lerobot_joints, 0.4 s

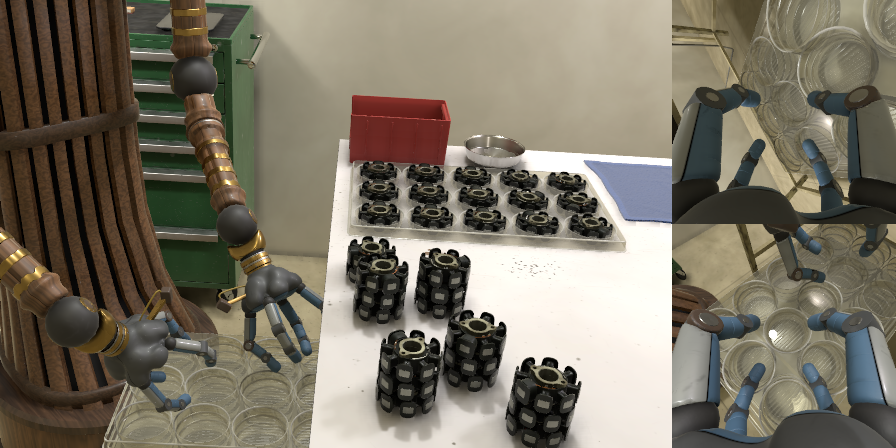R joints 52 34 -101 55 98 -51 32, 562 -101 601, -2 71 -71, 71 -48 -51, 96, tips 0 -58 179, 58 0 179, 0 57 179, -57 0 179. L joints -53 -1 32 70 -32 -30 91, 659 106 601, 71 2 -71, -48 -72 -50, 95, tips 0 57 179, 57 0 178, 0 -57 178, -57 0 178. Torso joints 462. Camera 1569 -694 1527, -64 62 -47, 68 73 5
{"right_j1.pos": 52.3, "right_j2.pos": 33.7, "right_j3.pos": -101.1, "right_j4.pos": 54.6, "right_j5.pos": 98.3, "right_j6.pos": -51.2, "right_j7.pos": 32.3, "right_grip.pos": 49, "right_thumb_x.pos": 0.0, "right_thumb_y.pos": -57.9, "right_thumb_z.pos": 178.7, "right_index_x.pos": 57.6, "right_index_y.pos": 0.0, "right_index_z.pos": 178.6, "right_middle_x.pos": 0.0, "right_middle_y.pos": 57.5, "right_middle_z.pos": 178.6, "right_ring_x.pos": -57.5, "right_ring_y.pos": 0.0, "right_ring_z.pos": 178.6, "left_j1.pos": -53.2, "left_j2.pos": -1.4, "left_j3.pos": 31.9, "left_j4.pos": 69.7, "left_j5.pos": -32.3, "left_j6.pos": -29.6, "left_j7.pos": 90.7, "left_grip.pos": 49, "left_thumb_x.pos": 0.0, "left_thumb_y.pos": 57.3, "left_thumb_z.pos": 178.7, "left_index_x.pos": 57.3, "left_index_y.pos": 0.0, "left_index_z.pos": 178.5, "left_middle_x.pos": 0.0, "left_middle_y.pos": -57.4, "left_middle_z.pos": 178.4, "left_ring_x.pos": -57.3, "left_ring_y.pos": 0.0, "left_ring_z.pos": 178.4, "t1.pos": 462.0}

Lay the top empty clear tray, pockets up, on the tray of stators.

{"right_j1.pos": 42.2, "right_j2.pos": 31.7, "right_j3.pos": -92.8, "right_j4.pos": 42.8, "right_j5.pos": 102.2, "right_j6.pos": -50.7, "right_j7.pos": 24.4, "right_grip.pos": 49, "right_thumb_x.pos": 0.0, "right_thumb_y.pos": -58.8, "right_thumb_z.pos": 178.0, "right_index_x.pos": 58.2, "right_index_y.pos": 0.0, "right_index_z.pos": 178.4, "right_middle_x.pos": 0.0, "right_middle_y.pos": 57.6, "right_middle_z.pos": 178.4, "right_ring_x.pos": -57.6, "right_ring_y.pos": 0.0, "right_ring_z.pos": 178.4, "left_j1.pos": -50.7, "left_j2.pos": 2.3, "left_j3.pos": 33.8, "left_j4.pos": 61.0, "left_j5.pos": -37.3, "left_j6.pos": -23.2, "left_j7.pos": 92.3, "left_grip.pos": 49, "left_thumb_x.pos": 0.0, "left_thumb_y.pos": 57.2, "left_thumb_z.pos": 178.0, "left_index_x.pos": 57.4, "left_index_y.pos": 0.0, "left_index_z.pos": 178.3, "left_middle_x.pos": 0.0, "left_middle_y.pos": -57.5, "left_middle_z.pos": 178.3, "left_ring_x.pos": -57.4, "left_ring_y.pos": 0.0, "left_ring_z.pos": 178.3, "t1.pos": 462.1}
